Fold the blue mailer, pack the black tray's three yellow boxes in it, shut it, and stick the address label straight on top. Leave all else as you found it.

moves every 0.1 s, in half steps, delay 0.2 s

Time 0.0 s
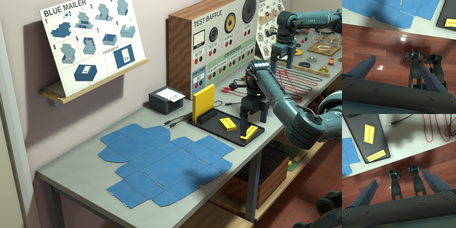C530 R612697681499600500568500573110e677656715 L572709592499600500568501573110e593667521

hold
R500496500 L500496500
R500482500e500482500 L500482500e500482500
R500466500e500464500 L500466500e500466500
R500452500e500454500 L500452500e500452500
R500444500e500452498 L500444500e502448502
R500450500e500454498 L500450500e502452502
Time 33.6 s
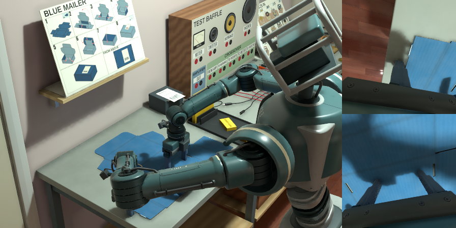C530 R505763612498600501561500580090e571682637 L467763545502600503559497581000e477680476

L503478510
L505468512508502495500
L509464515513502491500
L512462521517502487500
L516464527519500485500
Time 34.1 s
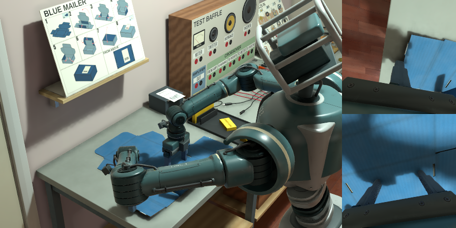C530 R505763612499600501561500580090e571682637 L468758546503600505559494580000e477678474

L520468533519500485500
L525474536515502487500
L529482542509502491500
L532492546
L532494546e493492535
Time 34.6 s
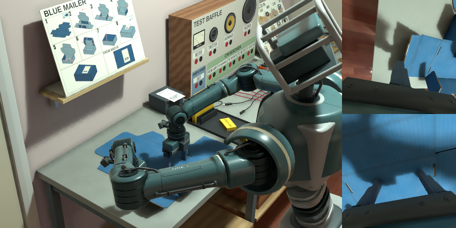C530 R505763612498600501561500580090e571682637 L473749553513597518558477578000e477677473

L532492546
L530482546
L530474546
L530472548
L532476550502500500500
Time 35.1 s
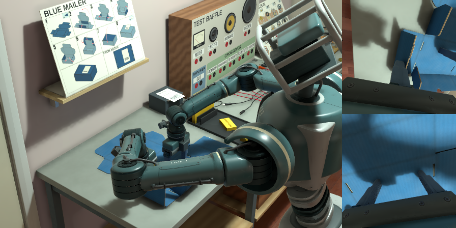C530 R505763612499600501561500580090e571682637 L482744565514597519558476578000e475675482

L534484552
L534494552
L534504554
L534512552e504504556
L527518542e506504550
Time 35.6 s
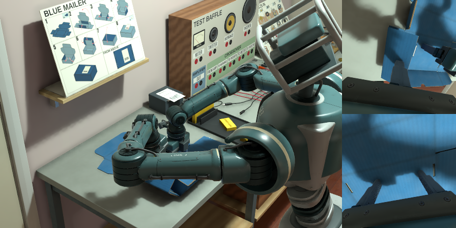C530 R505763612499600501561500580090e571682637 L491740576514597520558476578000e475675494

L518518531
L503508510498500500500
L489496491496500502500
L478480474494500502500
L472468468492500505500
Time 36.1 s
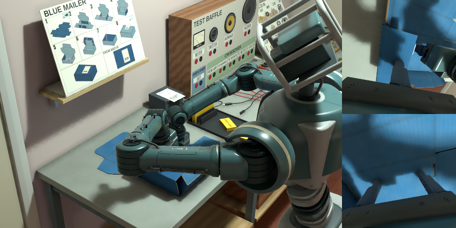C530 R505763612499600501561500580090e571681636 L496741584514597519558476578000e476675501

L472458468490500507500
L474452474488500507500
L483446483486500507500
R508536493 L487446491487500509540
R508522493 L497468508490500507540e504472522
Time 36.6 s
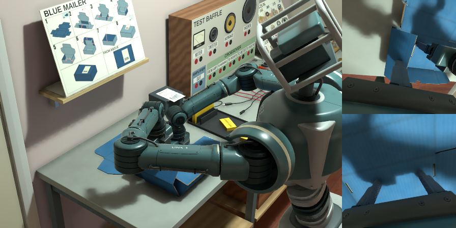C530 R505763612499600501561500580090e571681636 L491731576509599512559485579000e475668497

R510504493500498496460 L504494522494500504540e507482536
R516476499500498496460 L511510533496500502540
R523446512500500498460e524464526 L515510539496500502540
R534420530498500500460e541446539 L517510541496500504540
R551418542500500500460e556444546 L517514541496500504540
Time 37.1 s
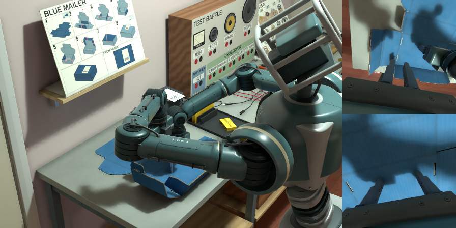C530 R507760612500600500560500580071e573678639 L491726580504600505560494580030e477664506

R560416548500500500460 L515516539496500504540
R565418543500498498460 L515520537494500502538
R578432524500498498461 L515530533496500502500
R592454503 L512546529498500502500
R603480478 L510572521
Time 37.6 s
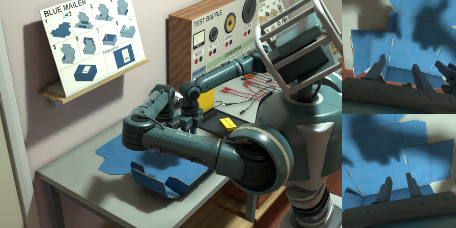C530 R523737622499600500559500580021e591666650 L496731591501600500560499580079e481666519

R605498462e568492521 L507594514
R605510454e557496514 L507602508
R601514454 L504596506
R578532464 L504574504
R550550476 L500552502
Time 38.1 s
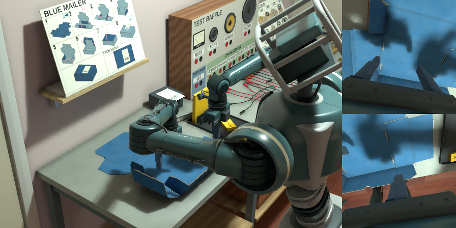C530 R550735613499600501559500580000e609664656 L498753595500600500560500580090e484678525

R523564488 L500538502e507514510
R508570495 L500534500
R500572500 L500528502
R500570500 L500526500
R500562500 L500524498
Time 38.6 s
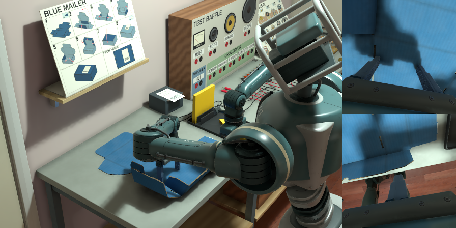C530 R556749610500600500560500580000e610672656 L498763595500600500560500580090e486682526

R498548502e488516497
R498528502e494508498
hold
hold
hold
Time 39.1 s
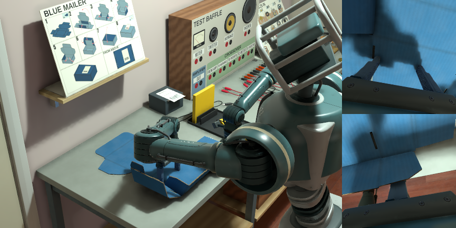C530 R557761609500600500559500580000e608676655 L498763595500600501560499580089e486683526

hold
hold
R496502502
R494502504
hold
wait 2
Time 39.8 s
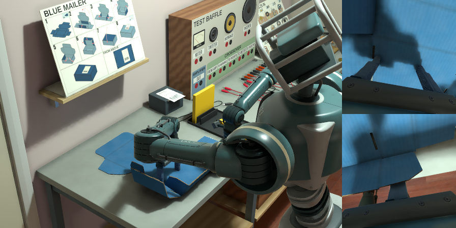C530 R556761610500600500559500580000e608676655 L498763595500600501560499580089e486683526

R499500518 L500530498
R499500534 L500534498
R488502549 L500536498
R472502554
R454500552
R443498540
